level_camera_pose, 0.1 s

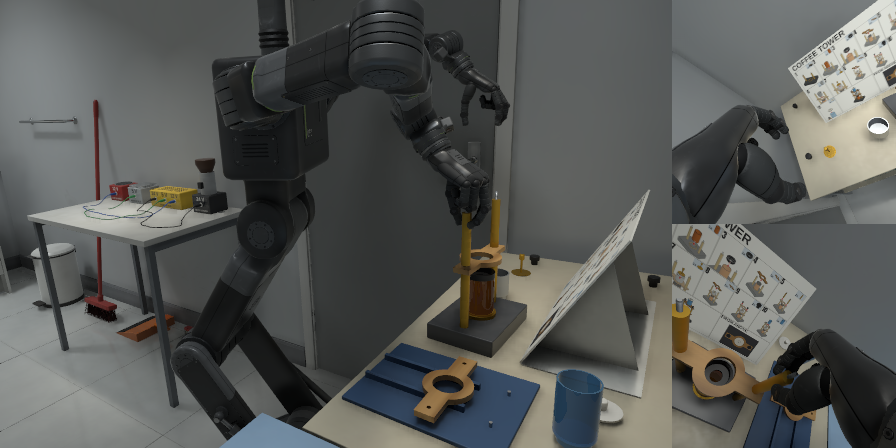R 238 243 868, 1 100 1, 77 0 -64, 11, tips 15 33 124, 24 58 125, 6 59 125, -9 41 63, -21 39 57. L 382 86 1272, 0 100 0, -86 0 51, 70, tips 15 -4 124, 24 -89 126, 6 -90 126, -10 -40 66, -22 -39 59. Base. Camera 503, -1 27 96, 100 5 0
R559561467501600501577500436011t500500500i500500500m500500500r500500500l500500500 L595522568500600500414500551070t500500500i500500500m500500500r500500500l500500500 B500500500

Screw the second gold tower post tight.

R559561467500600500539500408000t501511497i499494498m500492497r500500498l501501497 L595522568500600500414500551071r500500499
